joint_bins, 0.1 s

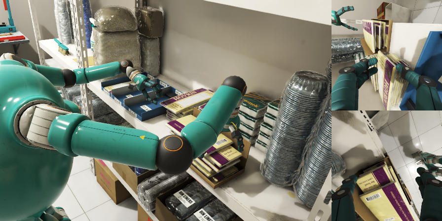R joints 71 76 -39 80 86 -105 -135, 514 -432 1009, 0 1 -100, -90 43 0, 126, tips 0 -75 145, 12 74 146, -12 74 146. L joints 62 41 -30 77 103 -60 -59, 605 53 970, 21 -86 -46, 0 47 -88, 40, tips 0 29 145, 12 -28 147, -12 -28 147. Torso joints 463. Base. Camera -99 -860 1564, 56 67 -50, 78 -62 5

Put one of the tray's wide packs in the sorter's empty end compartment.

128 128 128 128 128 128 128 255 128 128 128 128 128 128 128 128 128 128 128 122 137 124 136 137 81 128 128 128 128 128 128 128 128 128 128 128 128 128
